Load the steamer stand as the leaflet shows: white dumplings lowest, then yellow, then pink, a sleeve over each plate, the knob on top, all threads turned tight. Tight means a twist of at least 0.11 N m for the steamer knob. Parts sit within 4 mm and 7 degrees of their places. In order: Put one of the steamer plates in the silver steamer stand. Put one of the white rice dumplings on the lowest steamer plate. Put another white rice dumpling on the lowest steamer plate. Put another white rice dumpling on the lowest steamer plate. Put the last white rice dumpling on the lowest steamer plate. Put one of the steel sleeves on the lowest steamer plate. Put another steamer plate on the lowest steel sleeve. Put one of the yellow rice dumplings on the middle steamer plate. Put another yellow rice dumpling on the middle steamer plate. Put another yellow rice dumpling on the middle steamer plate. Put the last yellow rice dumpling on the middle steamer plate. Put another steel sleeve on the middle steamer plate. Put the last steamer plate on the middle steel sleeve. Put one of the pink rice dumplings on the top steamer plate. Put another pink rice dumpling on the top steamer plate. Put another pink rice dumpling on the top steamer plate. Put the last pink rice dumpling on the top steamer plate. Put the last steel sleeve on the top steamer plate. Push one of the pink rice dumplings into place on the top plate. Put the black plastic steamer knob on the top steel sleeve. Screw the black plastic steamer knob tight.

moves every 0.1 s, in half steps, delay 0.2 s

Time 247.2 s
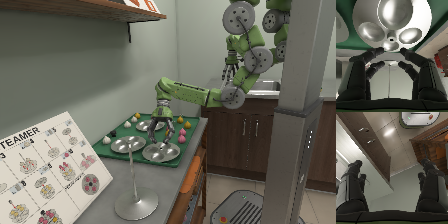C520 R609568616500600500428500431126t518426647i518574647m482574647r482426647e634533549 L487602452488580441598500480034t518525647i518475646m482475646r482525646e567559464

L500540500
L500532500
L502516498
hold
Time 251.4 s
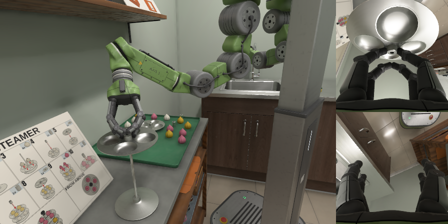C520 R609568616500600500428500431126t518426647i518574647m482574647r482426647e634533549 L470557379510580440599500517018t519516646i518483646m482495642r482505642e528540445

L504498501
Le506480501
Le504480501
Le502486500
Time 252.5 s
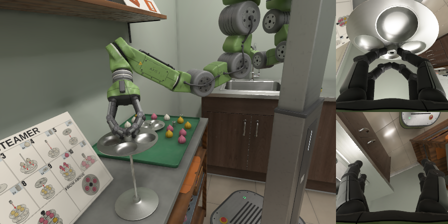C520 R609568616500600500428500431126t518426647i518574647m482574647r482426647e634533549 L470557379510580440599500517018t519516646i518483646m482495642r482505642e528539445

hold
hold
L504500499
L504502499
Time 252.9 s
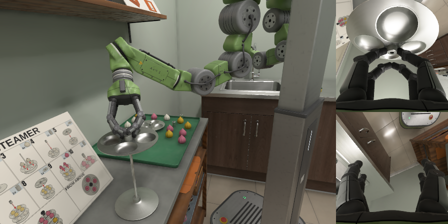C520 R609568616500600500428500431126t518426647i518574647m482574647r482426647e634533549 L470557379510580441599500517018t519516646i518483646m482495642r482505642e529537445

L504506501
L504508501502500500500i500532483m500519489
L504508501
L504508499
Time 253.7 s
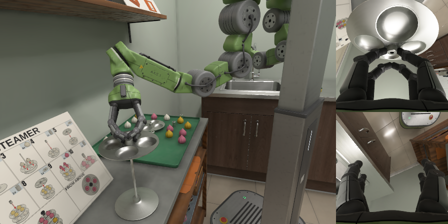C520 R609568616500600500428500431126t518426647i518574647m482574647r482426647e634533549 L471561379510580441599500517018t519516646i518483646m482495642r482505642e530539446

hold
L504500501
L504512501
L504526501
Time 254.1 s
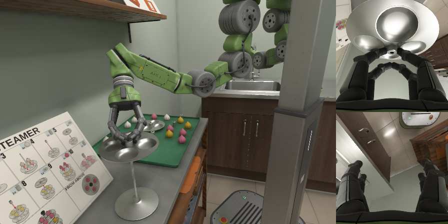C520 R609568616500600500428500431126t518426647i518574647m482574647r482426647e634533549 L471562379510580441599500517018t519516646i518483646m482495642r482505642e530540446

L504546501
L504566499
L502580500500498500500
L502584502
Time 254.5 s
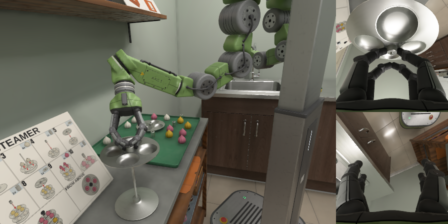C520 R609568616500600500428500431126t518426647i518574647m482574647r482426647e634533549 L471570379511580441599500517018t519516646i518483646m482495642r482505642e532544447

L504586501
L504586501500500502500
L504582499500498502500
L502576502
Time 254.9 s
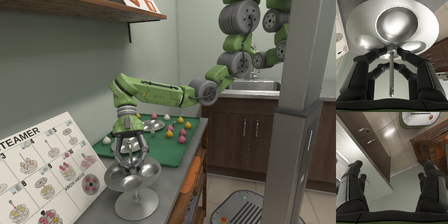C520 R609568616500600500428500431126t518426647i518574647m482574647r482426647e634533549 L471592380512580441598499519018t519516646i518483646m482495642r482505642e534550448

L502554502
L502530500
L504512499
hold
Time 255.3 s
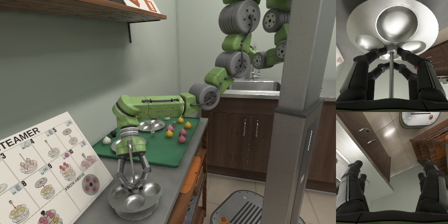C520 R609568616500600500428500431126t518426647i518574647m482574647r482426647e634533549 L471605380512580441598500519018t519516646i518483646m482495642r482505642e534553448

hold
hold
hold
Lt500489495i500517493m500510495r500490495
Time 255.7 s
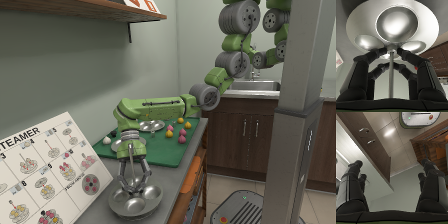C520 R609568616500600500428500431126t518426647i518574647m482574647r482426647e634533549 L471605380512580441598500519018t519516646i518483646m482495642r482505642e534553448

Lt500499500i500501500m500501500r500499500
Lt500501500i500499500m500499500r500501500
Lt500501500i500499500m500499500r500501500
Lt500502500i500499500m500498500r500502500
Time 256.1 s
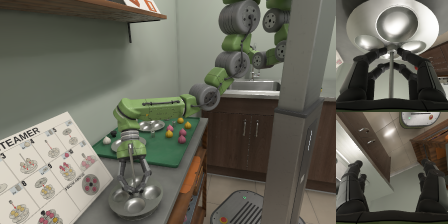C520 R609568616500600500428500431126t518426647i518574647m482574647r482426647e634533549 L471605380512580441598500519021t519518647i518481647m482493643r482507643e534553448

Lt500502500i500498500m500498500r500502500
Lt500507500i500493500m500488502r500512502
Lt500505500m500486503r500514503
Li500496500m500487503r500513503
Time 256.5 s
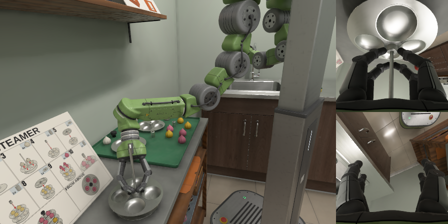C520 R609568616500600500428500431126t518426647i518574647m482574647r482426647e634533549 L471605380512580441598500519025t519520647i518479647m482491643r482508643e534553448

Lt500501500m500492502r500509502
Lm500495501
hold
L502490508
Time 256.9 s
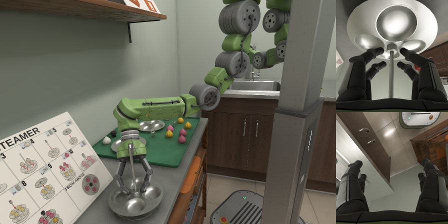C520 R609568616500600500428500431126t518426647i518574647m482574647r482426647e634533549 L471605380512580441598500519035t519525647i518474647m482477646r482523646e534553448

L497472525
L494452542
L491438555
L483446569502512500500
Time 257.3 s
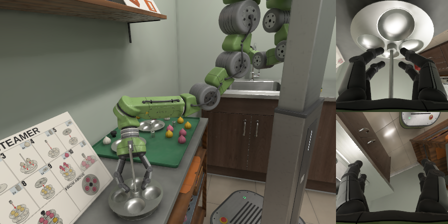C520 R609568616500600500428500431126t518426647i518574647m482574647r482426647e634533549 L470601383511580441598500519035t519525647i518474647m482476646r482524646e534553450

L471464579506530501500
L461484591510548500500
L451496602514560499500
L446504607514568497500
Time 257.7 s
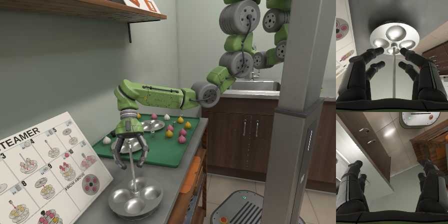C520 R609568616500600500428500431126t518426647i518574647m482574647r482426647e634533549 L464591399502582443600500503035t519525647i518474647m482475646r482524646e538553456

L444508607516572497500
L442512608515572495500
L440512606515572493500
L440512606513574491500
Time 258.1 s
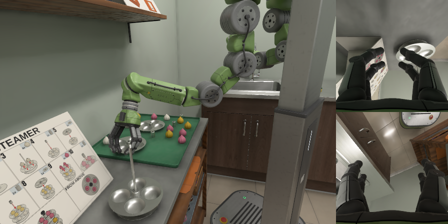C520 R609568616500600500428500431126t518426647i518574647m482574647r482426647e634533549 L452593423478588457589500454035t519525647i518474647m482475646r482524646e540554460

L442510606512574489500
L440510608510574488500
L438512608507574486500
L438512608507574486500
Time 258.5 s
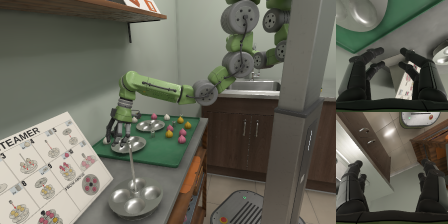C520 R609568616500600500428500431126t518426647i518574647m482574647r482426647e634533549 L436596451468593483545499411035t519525647i518474647m482475646r482524646e532551463

L438512606505574487500
L441514602504570487500
L447518590502562487500
L462520567500546492500
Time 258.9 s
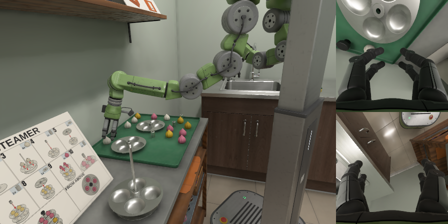C520 R609568616500600500428500431126t518426647i518574647m482574647r482426647e634533549 L424599472474596500498499400035t519525647i518474647m482475646r482524646e515542468

L481520536499526496500
L495516513
L500506502
hold
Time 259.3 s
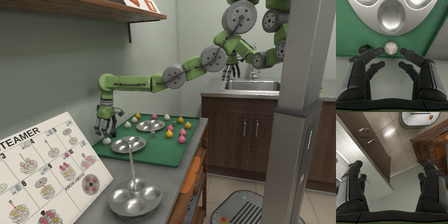C520 R609568616500600500428500431126t518426647i518574647m482574647r482426647e634533549 L417605485481598506470500405035t519525647i518474647m482475646r482524646e506535471

hold
hold
hold
hold
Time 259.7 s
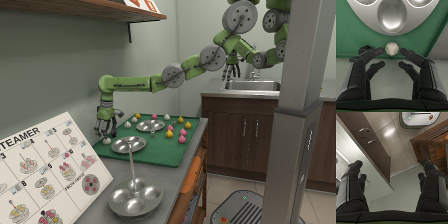C520 R609568616500600500428500431126t518426647i518574647m482574647r482426647e634533549 L417605484480598506470500405035t519525647i518474647m482475646r482524646e506535471

hold
L502518502
L502540502
L502542502
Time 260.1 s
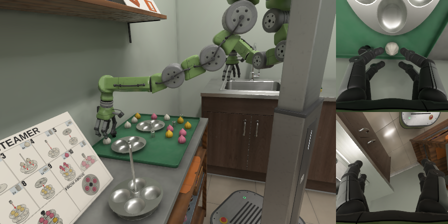C520 R609568616500600500428500431126t518426647i518574647m482574647r482426647e634533549 L417606484480598506470500405035t519525647i518474647m482475646r482524646e505535471

L502532500
L502518500
hold
hold
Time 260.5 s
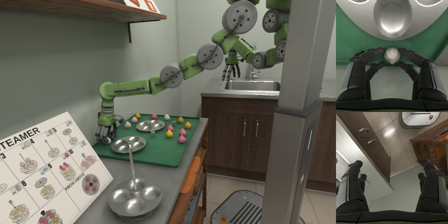C520 R609568616500600500428500431126t518426647i518574647m482574647r482426647e634533549 L417614485481598506470500405035t519525647i518474647m482475646r482524646e504535472

hold
hold
hold
Lt500494500i500506500m500505500r500495500
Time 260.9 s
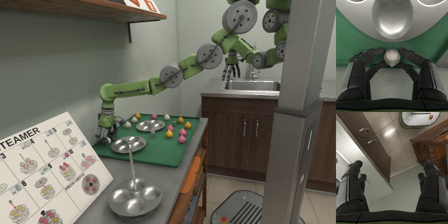C520 R609568616500600500428500431126t518426647i518574647m482574647r482426647e634533549 L417615485480598506470500405035t519525647i518474647m482475646r482524646e504535471

Lt500488500i500512500m500511500r500490500
Lt500488500i500512500m500512500r500489500
Lt500497500i500506500m500505500r500495500
Lt500497498i500505497m500505498r500496498
Lt500497497i500506496r500495497
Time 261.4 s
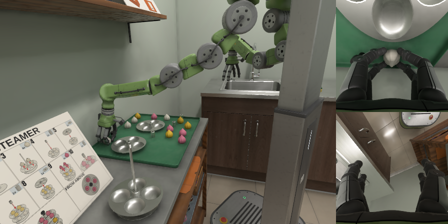C520 R609568616500600500428500431126t518426647i518574647m482574647r482426647e634533549 L417615485480598506470500405019t519517648i518482648m482482647r482518647e504535471

L502486500i500504498m500504498r500496498
L502462500t500498499i500502499m500502499r500498499
L504444497
L507436496m500503498
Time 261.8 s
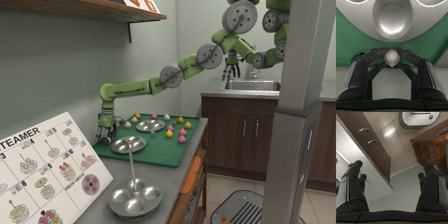C520 R609568616500600500428500431126t518426647i518574647m482574647r482426647e634533549 L417613485480598506470500405019t519517646i518482646m482482647r482517646e505535471

L518442480500498500500t500497499i500504499m500504498r500497499
L538458454500496500500r500496499
L556476432500492498500m500504499
L566484413500490498500
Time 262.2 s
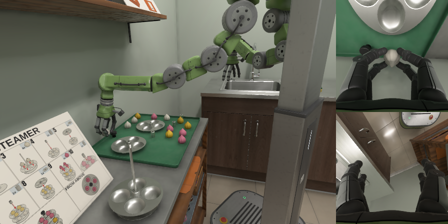C520 R609568616500600500428500431126t518426647i518574647m482574647r482426647e634533549 L419600481480598506471500404019t519517646i518482646m482482646r482518646e511538469

L574490403500488498500
L576494403499488496500
L576498403499488496500
L576498401499488496500
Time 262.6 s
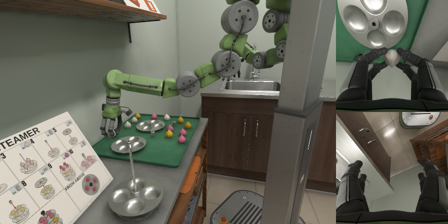C520 R609568616500600500428500431126t518426647i518574647m482574647r482426647e634533549 L434597462480598504479500402019t519517646i518482646m482482646r482517646e525546461

L576498401499488496500
L576498401500486498500
L574500402500486498500
L574500401499488496500
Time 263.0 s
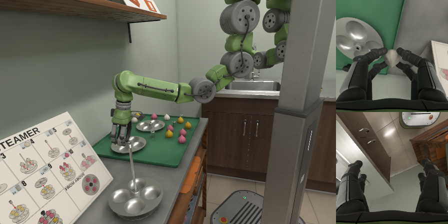C520 R609568616500600500428500431126t518426647i518574647m482574647r482426647e634533549 L450597441481598503488501401019t519517646i518483646m482482646r482517646e537550455

L574498400499488496500
L573498398499488496500
L569502396499490496500
L565502397497490496500
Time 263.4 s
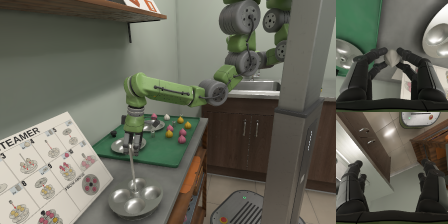C520 R609568616500600500428500431126t518426647i518574647m482574647r482426647e634533549 L468596417482598501499501400019t519517646i518483646m482482646r482517646e545551451

L556502403499490494500
L543502412499492494500
L531504420499496494500
L524508426498496492500
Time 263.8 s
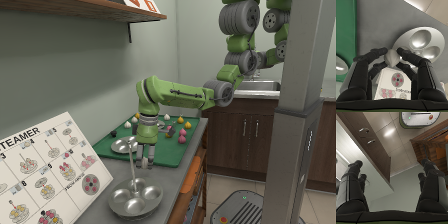C520 R609568616500600500428500431126t518426647i518574647m482574647r482426647e634533549 L479597398485599500505501400019t519517646i518483646m482482646r482517646e546550445

L515512442
L510518467
L505514487500500498500
L504506497i500503499m500503499
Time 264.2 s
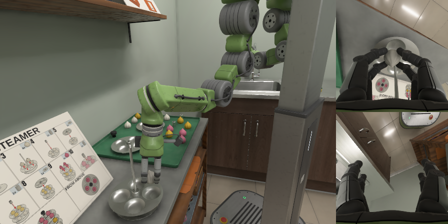C520 R609568616500600500428500431126t518426647i518574647m482574647r482426647e634533549 L483599384489599500507501400019t519517646i518483646m482482646r482517646e544548438

Lt499498499i500502499m500502499r500498499
hold
hold
hold
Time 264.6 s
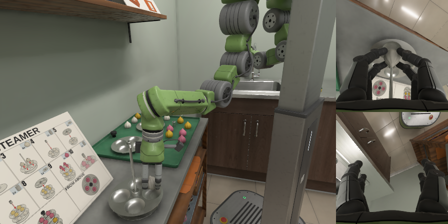C520 R609568616500600500428500431126t518426647i518574647m482574647r482426647e634533549 L483601383490599500507500400019t518517646i518482646m482482646r482518646e543548438

hold
hold
L500514500
L500528500
L502528500
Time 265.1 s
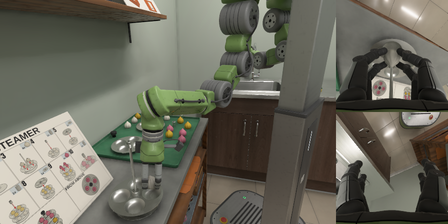C520 R609568616500600500428500431126t518426647i518574647m482574647r482426647e634533549 L483602383490599500507500400019t518517646i518482646m482482646r482518646e543548438

L502520500t500499500i500502500
L502512502m500502500
L502502502i500501500r500499500
hold
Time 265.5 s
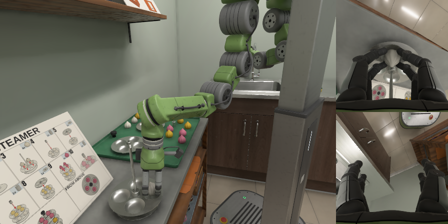C520 R609568616500600500428500431126t518426647i518574647m482574647r482426647e634533549 L483607383490599500507500400020t518518646i518482646m482482646r482518646e543550438

hold
Lm500501500
Lt500499500i500501500r500499500
Lt500501500i500499500m500499500r500501500
Lt500502500m500498500
Lt500503500i500498500r500502500
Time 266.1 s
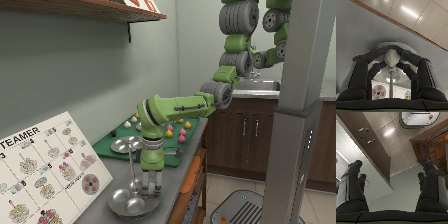C520 R609568616500600500428500431126t518426647i518574647m482574647r482426647e634533549 L483607383490599500507500400020t518518646i518482647m482481646r482518646e544550438

Li500497500m500497500r500503500
Lm500498500r500502500
Lt500501500m500499500
L502494500t500501500r500501500
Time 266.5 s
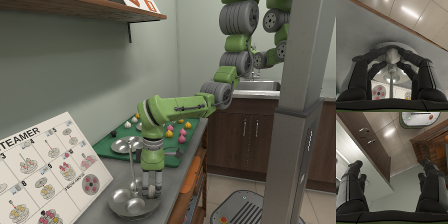C520 R609568616500600500428500431126t518426647i518574647m482574647r482426647e634533549 L483607383490599500507500400026t518520646i518479647m482479646r482520646e544550438

L502474500t500501500
L502454500t500501500m500499500
L503446505
L501448516500502500500
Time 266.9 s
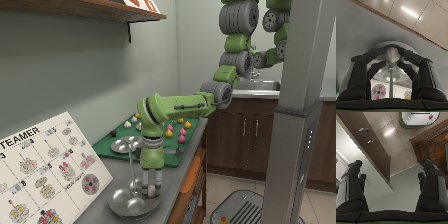C520 R609568616500600500428500431126t518426647i518574647m482574647r482426647e634533549 L483603383490599500507500400028t518522646i518478647m482478646r482522646e543548438

L494460542500504502500
L490476571500508502500
L485488589500510502500
L479494598500512502500
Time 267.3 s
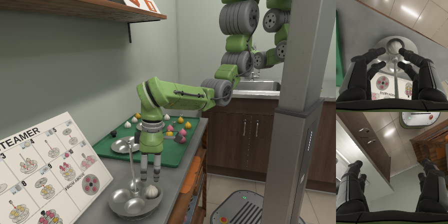C520 R609568616500600500428500431126t518426647i518574647m482574647r482426647e634533549 L482594392489599500504500400028t518522647i518478647m482477647r482522646e545548442

L473500607500512500500
L468502615502514500500
L464504617502516500500
L462506618502516500500
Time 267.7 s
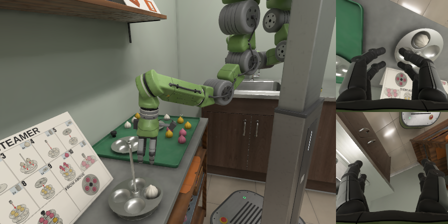C520 R609568616500600500428500431126t518426647i518574647m482574647r482426647e634533549 L475593416488599500494499400028t518522647i518478647m482477647r482522646e548550452

L462506616502516502500
L460504616502516502500
L460504616502516500500
L460504616502518500500
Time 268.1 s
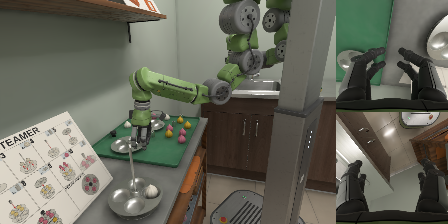C520 R609568616500600500428500431126t518426647i518574647m482574647r482426647e634533549 L468595439488599501484499401028t518522647i518478647m482477647r482522646e546551458

L458504617502518502500
L460506614502516502500
L460506616502516500500
L458504617500516500500
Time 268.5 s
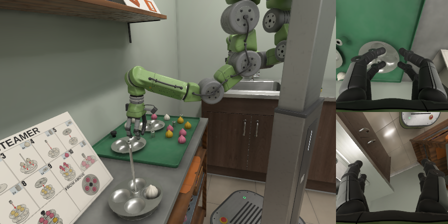C520 R609568616500600500428500431126t518426647i518574647m482574647r482426647e634533549 L458596468489599503470500405028t518522647i518478647m482477647r482522646e539551464

L458504615502516502500
L458504617502518502500
L460504614502518502500
L458504617502516502500
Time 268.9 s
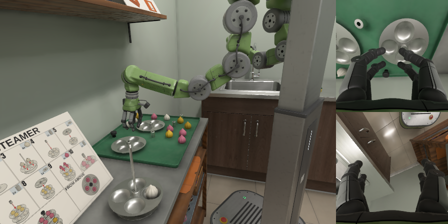C520 R609568616500600500428500431126t518426647i518574647m482574647r482426647e634533549 L449598490490599504460500409028t518522647i518478647m482477647r482522646e528548473

L458506617500516502500
L457508613500516502500
L463510601502514502500
L470512586502512502500
